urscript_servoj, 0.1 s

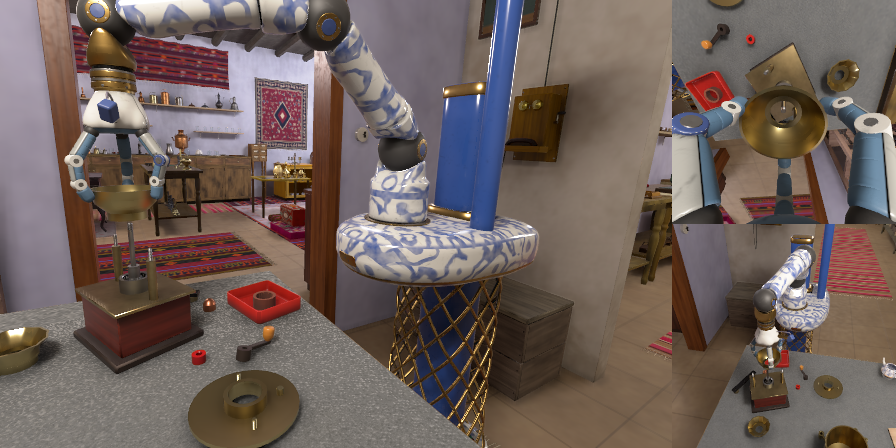R joints -19 47 -42 65 31 78 18, 627 -21 1057, -1 2 -100, 80 -61 -2, 87, tips 0 -52 146, 44 26 147, -44 26 147. Torso joints 573. Base. Camera 641 644 1140, -52 -83 -22, -85 53 4
servoj([-0.3326, 0.8198, -0.7277, 1.1414, 0.5367, 1.3691, 0.3121])
rq_move(99)
set_thumb([0.000, -0.052, 0.146])
set_index([0.044, 0.026, 0.147])
set_middle([-0.044, 0.026, 0.147])
set_torso([0.573])
set_base([0.000, 0.000, 0.0000])

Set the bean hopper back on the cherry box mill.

servoj([-0.3386, 0.8569, -0.7392, 1.2067, 0.5713, 1.2898, 0.2858])
rq_move(125)
set_thumb([0.000, -0.037, 0.145])
set_index([0.022, 0.013, 0.143])
set_middle([-0.022, 0.013, 0.143])
set_base([0.000, 0.000, 0.0001])
